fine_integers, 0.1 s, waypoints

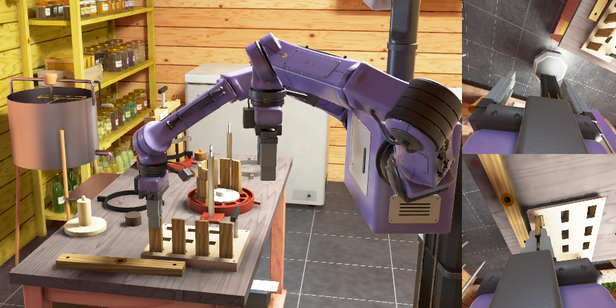R 612 -67 107, 0 0 -100, -20 -98 0, 10. L 360 221 341, 0 0 -100, 0 -100 0, 94. Base. Camera 446 1388 712, -1 -96 -28, -100 1 0
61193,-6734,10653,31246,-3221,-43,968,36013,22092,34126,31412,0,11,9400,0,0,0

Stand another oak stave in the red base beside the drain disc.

61220,-6737,10649,31198,-3404,-46,0,36022,22083,34117,31414,0,8,9400,3,0,-2
